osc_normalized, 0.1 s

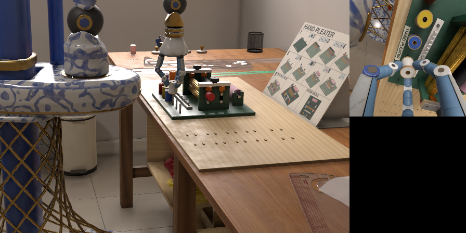R 337 19 899, 0 0 -100, 100 6 0, 23, tips 0 -20 146, 17 9 146, -17 10 146. Base. Camera 312 -1819 1338, 2 96 -29, 100 -1 2

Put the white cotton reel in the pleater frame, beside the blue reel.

[-0.002, 0.001, -0.004, -0.004, -0.013, 0.000, 0.88, 0.000, 0.000, 0.000, 0.000, 0.000, 0.000, 0.000, 0.000, 0.000, 0.000, 0.000, 0.000]
